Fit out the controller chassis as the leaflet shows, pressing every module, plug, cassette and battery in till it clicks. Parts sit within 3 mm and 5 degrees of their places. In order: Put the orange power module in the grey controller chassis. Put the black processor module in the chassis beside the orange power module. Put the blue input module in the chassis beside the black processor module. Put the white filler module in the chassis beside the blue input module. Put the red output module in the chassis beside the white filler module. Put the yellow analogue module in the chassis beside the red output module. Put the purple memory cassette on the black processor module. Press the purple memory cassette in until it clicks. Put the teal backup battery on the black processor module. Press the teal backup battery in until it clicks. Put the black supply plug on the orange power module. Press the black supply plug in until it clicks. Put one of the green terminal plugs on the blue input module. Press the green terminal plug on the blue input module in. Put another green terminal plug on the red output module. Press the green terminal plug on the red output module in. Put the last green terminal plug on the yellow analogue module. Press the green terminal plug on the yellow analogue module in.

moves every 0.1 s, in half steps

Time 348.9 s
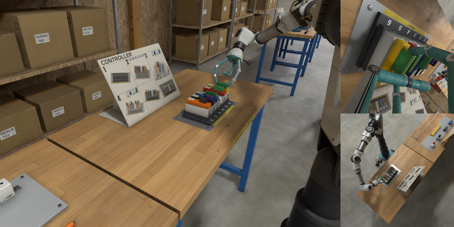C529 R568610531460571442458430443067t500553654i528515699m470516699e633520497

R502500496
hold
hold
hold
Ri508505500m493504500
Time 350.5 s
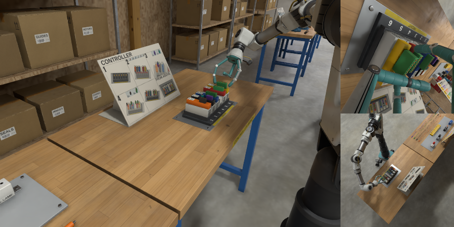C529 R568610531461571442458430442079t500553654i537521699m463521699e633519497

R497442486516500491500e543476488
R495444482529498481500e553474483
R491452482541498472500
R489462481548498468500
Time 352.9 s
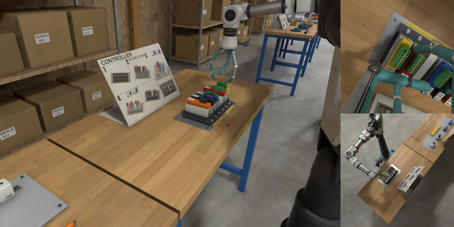C529 R567601529499600501444500417079t500553654i537521699m463521699e647509492

Ri495497501m506496501
Ri494497501m506496501
Ri494496500m507496500
Ri493496500m507496500
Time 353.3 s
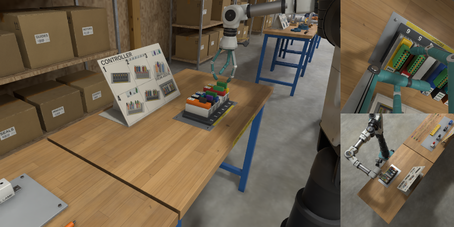C529 R567601529499600501444500417066t500553654i528516700m472516700e647509492

Ri493496500m507496500
Ri493496500m507496500
Ri493496500m507496500
Ri493496500m508496499
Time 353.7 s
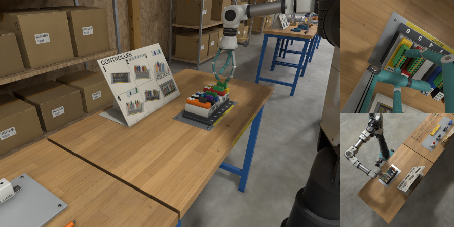C529 R567601529499600501444500417052t500553654i520511700m481511700e647509492

Ri493496499m507496499
hold
hold
hold
R498500496500500498500
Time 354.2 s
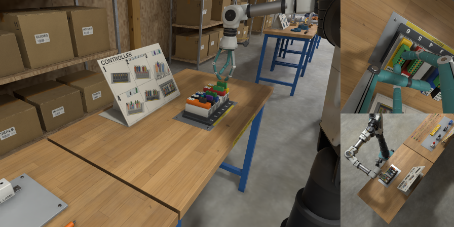C529 R567601529499600501444500417044t500553654i514508699m487508699e647509492

R498504496498502498500
R498508496
R500510498
R500512498
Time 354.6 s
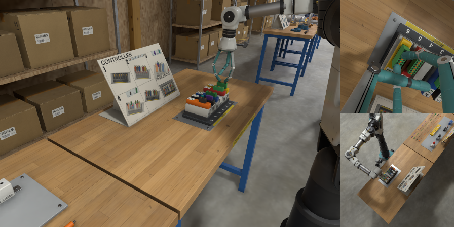C529 R566602529500600500443500418044t500553654i514508699m487508699e646509492

R502512498
R502514498i499500501
R502516496m500501501
R500518496i497502502m500503502
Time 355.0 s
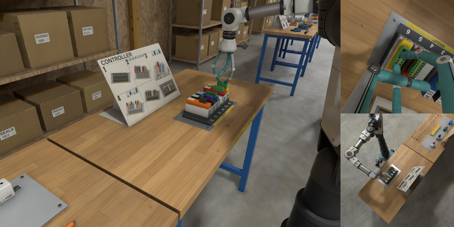C529 R567604529500600500443500418042t500553654i514506699m487506699e646509492

R500520498i496503502m500505502
R500524498i496505502m500506502
R500524498i497506501m500507502
R500522498i499507501m500507502
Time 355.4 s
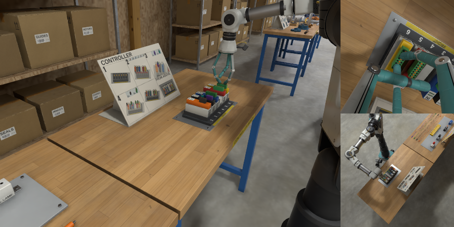C529 R567605529499600500443500418042t500553654i512506699m487507699e645509493

R500520498
R500508498i503502500m500501500
R500496498i503503501
R500480498i504504501m498501500
